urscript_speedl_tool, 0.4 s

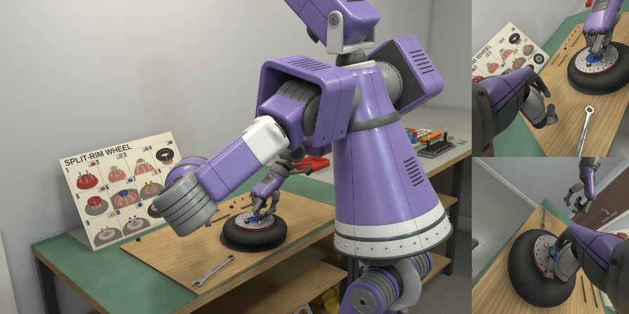R 57 642 1357, -13 99 -2, -77 -11 -63, 1, tips 17 35 105, 18 58 109, 6 44 64, -10 42 56. L -111 587 1217, 0 100 0, 24 0 -97, 9, tips 17 -30 106, 18 -64 108, 6 -43 74, -10 -40 66. Base. Camera 709, -1 31 95, 100 5 0

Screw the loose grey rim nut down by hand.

speedl(in_tool([-0.001, -0.005, 0.000, 0.00, 0.00, 1.74]), a=5) # right
rq_move(255) # right
set_thumb([0.000, 0.000, 0.000]) # right
set_index([0.000, 0.000, 0.000]) # right
set_middle([0.000, 0.000, 0.000]) # right
set_ring([0.000, 0.000, 0.000]) # right
speedl(in_tool([0.000, 0.000, 0.000, 0.00, 0.00, 0.00]), a=5) # left
rq_move(231) # left
set_thumb([0.000, 0.000, 0.000]) # left
set_index([0.000, 0.000, 0.000]) # left
set_middle([0.000, 0.000, 0.000]) # left
set_ring([0.000, 0.000, 0.000]) # left
set_base([0.000, 0.000, 0.000])
